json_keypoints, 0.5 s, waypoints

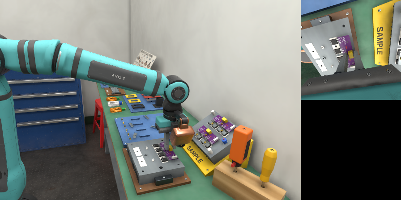R 436 -438 61, 0 0 -100, 74 -68 0, 19. Base. Camera -185 -689 497, 82 45 -36, 49 -87 3
{"arm": {"points": [436.3, -437.6, 181.1, 422.0, -424.6, 61.1, 450.7, -451.1, 61.1]}, "base": [0.0, 0.0, 0.000]}

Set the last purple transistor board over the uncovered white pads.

{"arm": {"points": [475.4, -424.2, 231.2, 454.4, -413.7, 111.2, 496.4, -435.0, 111.2]}, "base": [0.1, 0.1, 0.000]}
